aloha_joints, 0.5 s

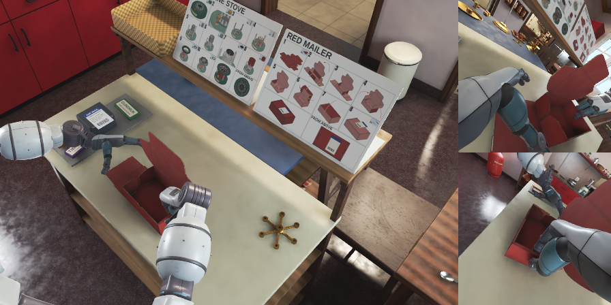R joints 41 36 -41 96 73 -70 -50, 605 -115 58, 1 0 -100, 13 99 0, 0, tips 23 46 152, 28 70 154, 9 56 79. L joints 28 44 -36 82 128 -39 -10, 635 189 66, -14 -94 -31, -99 12 8, 119, tips 21 38 137, 30 -152 138, 6 -153 139. Torso joints 547. Base. Camera 181 -788 1302, 47 45 -76, 69 -72 0
[0.482, 0.776, -0.622, 1.436, 2.231, -0.679, -0.175, 1.00, 0.021, 0.038, 0.137, 0.030, -0.152, 0.138, 0.006, -0.153, 0.139, 0.713, 0.633, -0.723, 1.674, 1.269, -1.219, -0.869, 0.00, 0.023, 0.046, 0.152, 0.028, 0.070, 0.154, 0.009, 0.056, 0.079, 0.547, 0.000, 0.000, 0.000]

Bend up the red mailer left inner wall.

[0.480, 0.782, -0.608, 1.424, 2.241, -0.703, -0.184, 1.00, 0.021, 0.038, 0.137, 0.030, -0.153, 0.137, 0.006, -0.153, 0.139, 0.714, 0.632, -0.725, 1.672, 1.269, -1.221, -0.871, 0.00, 0.026, 0.070, 0.143, 0.029, 0.048, 0.143, 0.009, 0.056, 0.079, 0.547, 0.000, 0.000, 0.000]
